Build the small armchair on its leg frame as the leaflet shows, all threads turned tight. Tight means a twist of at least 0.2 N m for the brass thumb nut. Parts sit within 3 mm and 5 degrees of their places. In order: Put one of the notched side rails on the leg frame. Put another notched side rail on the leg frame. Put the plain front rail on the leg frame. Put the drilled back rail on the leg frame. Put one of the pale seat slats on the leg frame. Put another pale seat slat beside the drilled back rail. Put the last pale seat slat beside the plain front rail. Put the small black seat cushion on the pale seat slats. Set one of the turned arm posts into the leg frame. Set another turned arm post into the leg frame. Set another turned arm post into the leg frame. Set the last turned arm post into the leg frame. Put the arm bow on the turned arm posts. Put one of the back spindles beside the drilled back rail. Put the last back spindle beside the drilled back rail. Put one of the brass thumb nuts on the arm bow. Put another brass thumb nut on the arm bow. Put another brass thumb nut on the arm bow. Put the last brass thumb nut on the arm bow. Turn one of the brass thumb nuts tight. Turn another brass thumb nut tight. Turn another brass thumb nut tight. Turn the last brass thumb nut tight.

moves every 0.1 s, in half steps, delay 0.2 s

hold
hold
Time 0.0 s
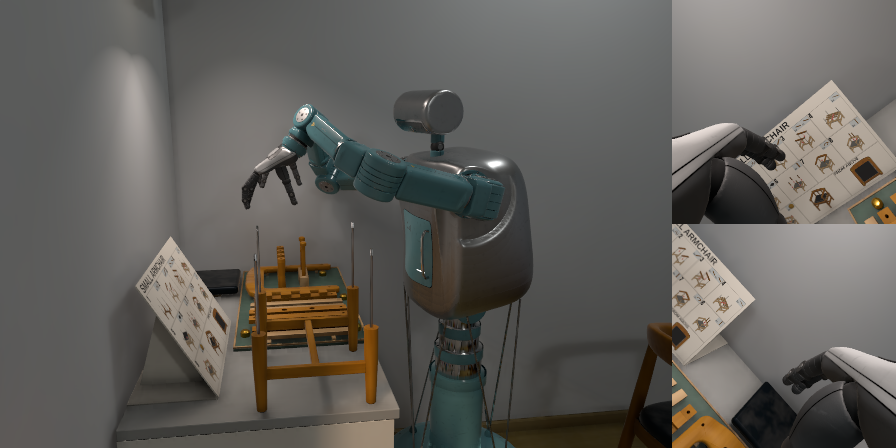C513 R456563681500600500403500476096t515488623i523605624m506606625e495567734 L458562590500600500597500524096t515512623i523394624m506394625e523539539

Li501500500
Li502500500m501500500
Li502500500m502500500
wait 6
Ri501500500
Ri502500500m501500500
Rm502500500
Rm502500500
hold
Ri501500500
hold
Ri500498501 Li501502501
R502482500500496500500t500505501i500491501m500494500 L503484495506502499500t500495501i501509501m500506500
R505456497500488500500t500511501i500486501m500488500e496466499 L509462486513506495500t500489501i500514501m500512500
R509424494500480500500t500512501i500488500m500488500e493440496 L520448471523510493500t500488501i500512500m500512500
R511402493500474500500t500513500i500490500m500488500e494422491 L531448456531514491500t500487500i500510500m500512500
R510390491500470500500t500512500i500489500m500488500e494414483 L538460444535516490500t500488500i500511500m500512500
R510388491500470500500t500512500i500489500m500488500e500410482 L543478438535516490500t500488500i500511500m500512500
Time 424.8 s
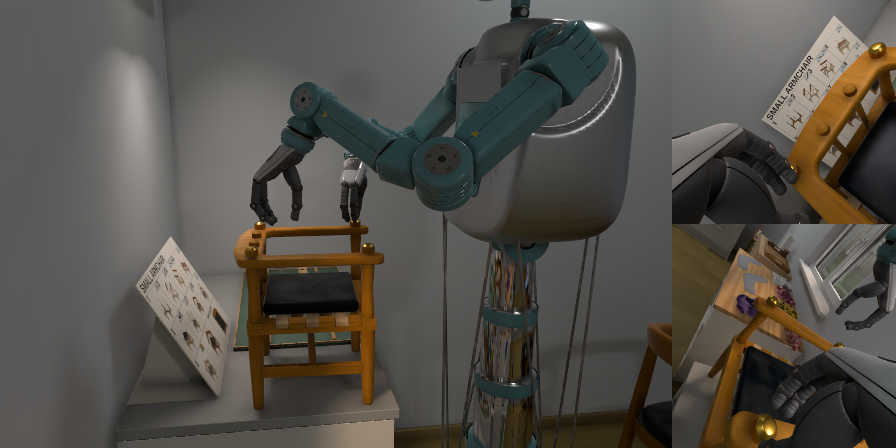C513 R510567576499600498462498407030t513524624i524568625m507569625e557532659 L472553510516599495598483487029t515475624i524431625m506431625e541529466

R444496497510530491500 L465506498498464509500
R444500499510530491500 L471518499498462509500
R445500501512532491500 L477528499498462511500
R445500501512532491500 L481540498498464511500
R444500499510532491500 L483548498498464509500
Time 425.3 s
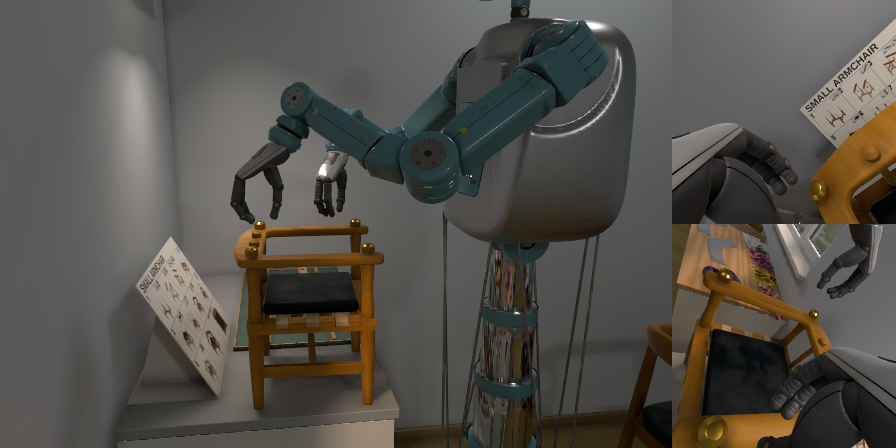C513 R497564576508599507440510421028t515525624i524568625m506568625e547533650 L463554510509600498597491521029t515475624i524432625m506431625e538527473

R444500499510532491500i500501500 L487546499498468509500
R447502500510530491500 L492540500499476506500
R459516499509522494500 L496526499499486504500
R475532500505514497500
R490530500 L500502500
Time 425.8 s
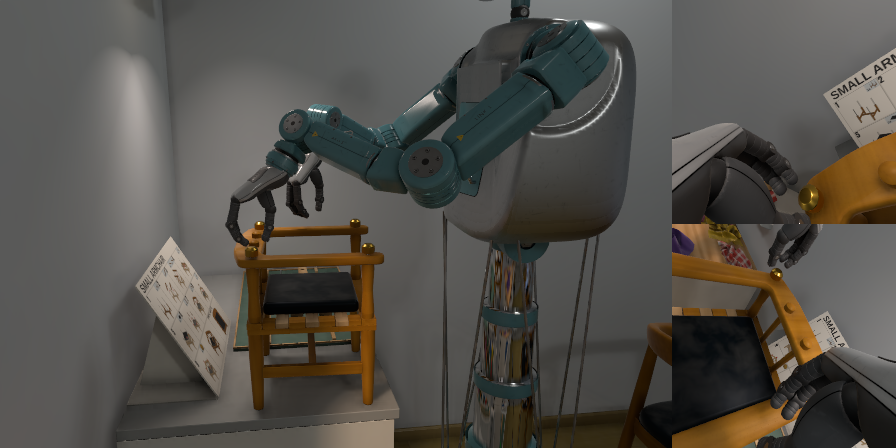C513 R483564577519597512422523442028t515525624i524569625m506568625e537531639 L459565509503600499589498546029t515475624i524432625m506431625e539531480

hold
hold
R500500500
hold
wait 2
R502500501
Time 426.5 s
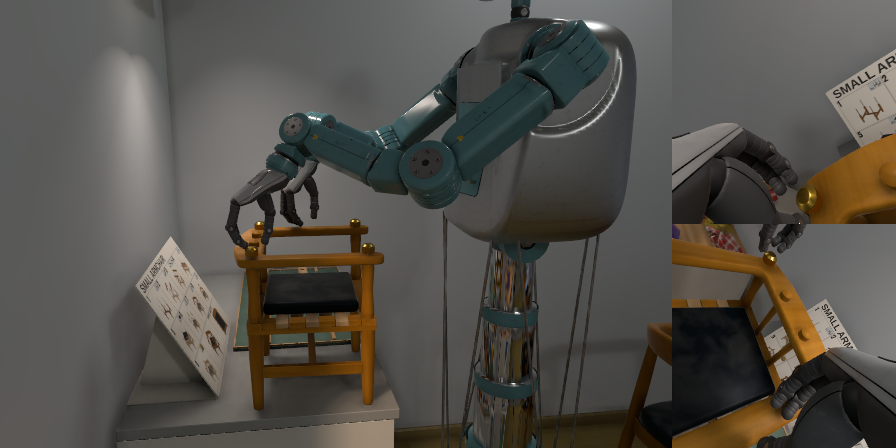C513 R481569577521597513420524445028t515525625i524569625m506568625e536532637 L459565509502600498588499547029t515475624i524432625m506431625e539531481

R502498501
hold
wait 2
R500506500
R500516500
R500524500
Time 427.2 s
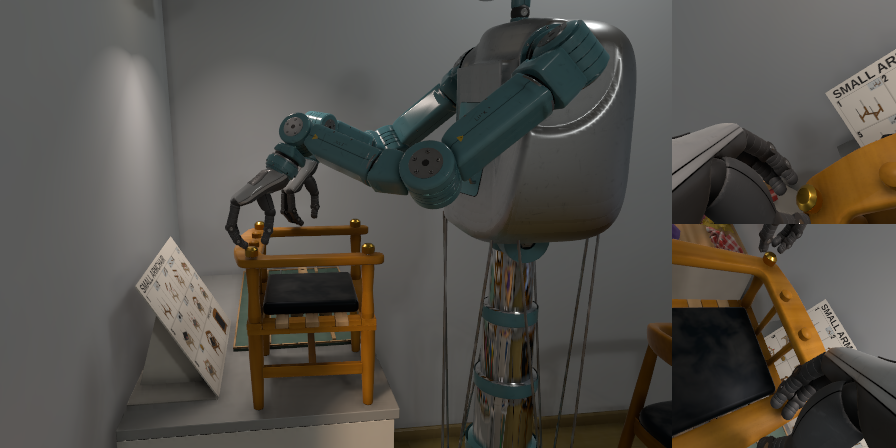C513 R481569577521597513420524445028t515525625i524569625m506568625e537532637 L459565509502600498588499547029t515475624i524432625m506431625e539531481

R500524500
R502526501
R503526503i501503502m500503501
R505526505i501505503
Ri501507503m501506502
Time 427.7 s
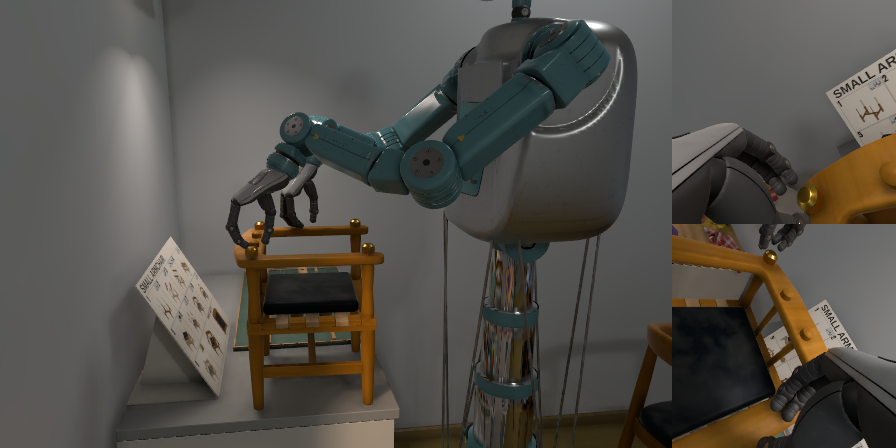C513 R480571576519597512419522445024t515525625i523564623m506565624e537533637 L459565509502600498588499547029t515475624i524432625m506431625e539531481

Ri501509503m501506503
Ri501511503m501507503
Ri502512503
Ri502513503m501507503
R508530506i502513503m501507503 L500508492502498501500
Ri502514503m501508503 L502516481503498503500
Ri502515503 L503522479
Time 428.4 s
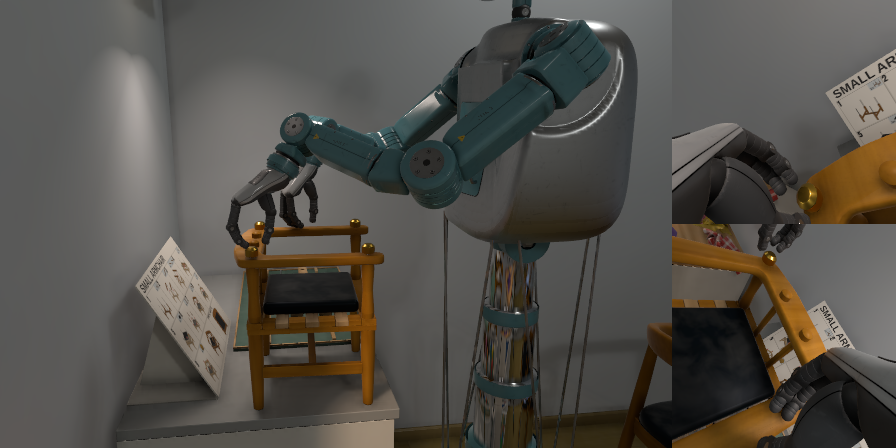C513 R480571576518598512419522445025t515525625i523563624m506566624e538533637 L459565509502600498588499547029t515475624i524432625m506431625e539531481

Ri502516503m500509503 L503522485
Ri502517503 L510516500
Ri502518503 L519510512
Ri502519503m501509504 L504504524
Ri503520503m501509504 L479502534
